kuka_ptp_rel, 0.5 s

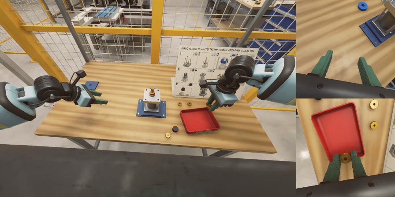R joints 102 55 -94 111 -94 85 -43, 442 -272 130, -1 0 -100, 99 15 -1, 23. L joints 60 70 -56 122 -109 50 3, 463 254 128, 45 -46 -77, -71 -70 0, 56. Torso joints 482. Base. Camera 134 4 558, 62 3 -78, 6 -100 0

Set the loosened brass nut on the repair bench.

R: PTP_REL {A1 -7.75, A2 13.61, A3 -1.09, A4 1.12, A5 -5.61, A6 -7.19, A7 26.02}
R: GRIP(13.4)
